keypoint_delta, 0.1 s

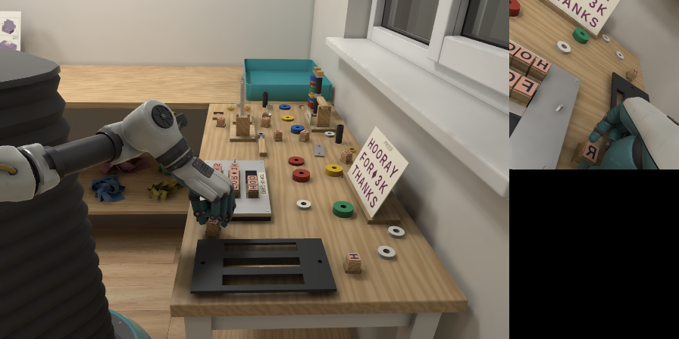R -72 442 626, 0 100 -1, 99 0 -17, 15, tips 15 25 124, 16 68 126, 7 43 74, -10 40 66, -21 39 59. Base. Camera 473, 1 46 89, 100 -2 0

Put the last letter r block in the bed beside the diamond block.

R500500500505499499496499501t500505500i500495500m500500500r500500499l500500500 B500500500
